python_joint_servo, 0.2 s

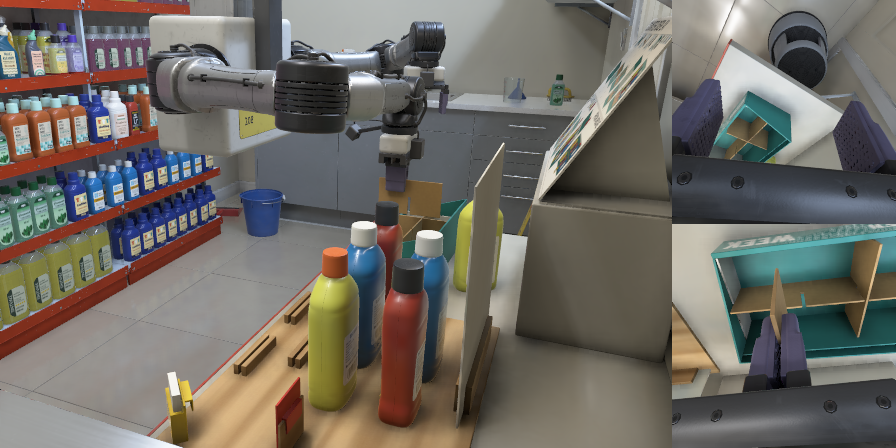R joints 92 29 -95 118 90 -86 86, 421 -68 169, 0 -1 -100, -3 100 -1, 2. L joints 87 71 -71 131 100 -103 -4, 370 320 269, 0 0 -100, 91 42 0, 94. Torso joints 362. Camera 716 -1134 461, -35 88 -32, 93 37 2
right.servo_j([1.605, 0.513, -1.665, 2.059, 1.564, -1.494, 1.509])
right.gripper.move(0.002)
left.servo_j([1.519, 1.246, -1.233, 2.286, 1.750, -1.799, -0.076])
left.gripper.move(0.094)
torso.move(0.362)

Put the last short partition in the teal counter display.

right.servo_j([1.578, 0.465, -1.671, 2.022, 1.536, -1.478, 1.589])
right.gripper.move(0.000)
left.servo_j([1.516, 1.246, -1.235, 2.288, 1.748, -1.795, -0.074])
